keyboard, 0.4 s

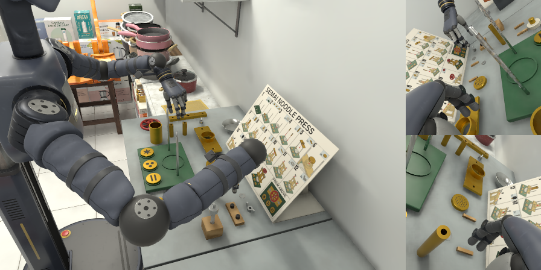R 118 635 661, 0 100 0, -4 0 100, 62, tips 15 8 125, 24 85 126, 6 85 126, -10 40 66, -21 39 60. L -91 604 1015, 16 98 -12, -58 19 79, 59, tips 15 -10 125, 24 -84 126, 6 -84 125, -10 -40 66, -21 -39 59. Base. Camera 726, 2 57 82, 100 -4 0

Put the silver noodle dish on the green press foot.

L> d102 f19 w43 k4 q20 l5
